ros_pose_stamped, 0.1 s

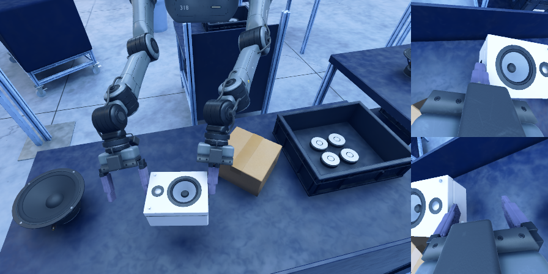R 837 -188 225, 63 19 -75, 12 -98 -15, 91. L 829 38 232, 69 -11 -71, -7 -99 8, 0. Base. Camera 1151 37 788, -68 -2 -73, -1 100 -2
right_pose: {position: {x: 0.8372, y: -0.1883, z: 0.2248}, orientation: {x: -0.936, y: -0.030, z: -0.339, w: 0.093}}
right_gripper: {position: 0.0907}
left_pose: {position: {x: 0.8285, y: 0.0375, z: 0.2315}, orientation: {x: 0.925, y: -0.016, z: 0.375, w: 0.051}}
left_gripper: {position: 0.0000}
base: {forward: 0.0000, left: 0.0000, turn_left: 0.000}

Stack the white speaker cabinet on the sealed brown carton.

right_pose: {position: {x: 0.8377, y: -0.1743, z: 0.2282}, orientation: {x: -0.933, y: -0.040, z: -0.340, w: 0.107}}
right_gripper: {position: 0.0940}
left_pose: {position: {x: 0.8286, y: 0.0234, z: 0.2374}, orientation: {x: 0.923, y: -0.025, z: 0.379, w: 0.063}}
base: {forward: -0.0002, left: 0.0000, turn_left: 0.000}
